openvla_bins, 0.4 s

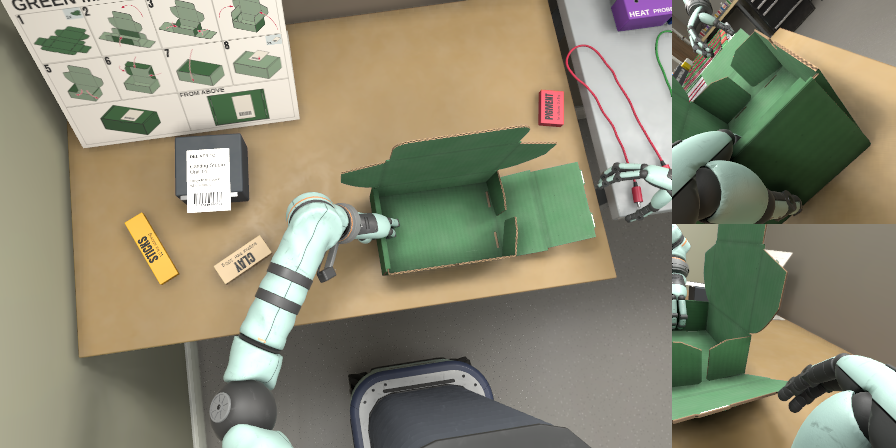R 487 -41 930, -53 41 74, -65 -76 -4, 64, tips 12 1 105, 18 78 106, 3 78 106. L 66 23 984, 1 20 98, -97 22 -4, 6, tips 13 -44 103, 18 -61 105, 4 -64 104. Base. Camera 1810, 0 -20 -98

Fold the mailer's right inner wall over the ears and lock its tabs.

102 137 141 129 119 139 202 128 128 128 128 128 128 128 128 128 128 128 128 128 128 128 0 128 128 128 128 128 128 128 128 128 128 128 128
